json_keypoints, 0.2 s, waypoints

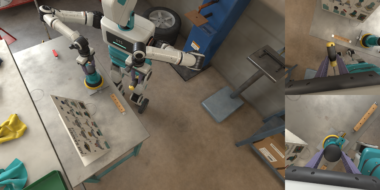R 327 -139 174, 0 0 -100, -100 -5 0, 73. L 317 228 328, 0 0 -100, 0 -100 0, 32. Base. Camera 824 468 1203, -44 -16 -88, -49 87 8
{"right": {"points": [327.0, -139.9, 294.4, 372.8, -137.2, 174.2, 280.3, -141.5, 174.6]}, "left": {"points": [317.2, 227.8, 447.7, 317.3, 201.9, 327.7, 317.4, 253.7, 327.7]}, "base": [0.0, 0.0, 0.000]}

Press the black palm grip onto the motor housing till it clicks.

{"right": {"points": [326.6, -139.8, 294.2, 367.5, -137.4, 174.1, 285.0, -141.2, 174.3]}, "left": {"points": [316.8, 227.7, 448.2, 316.9, 217.8, 328.2, 316.9, 237.8, 328.2]}, "base": [0.0, -0.1, -0.001]}
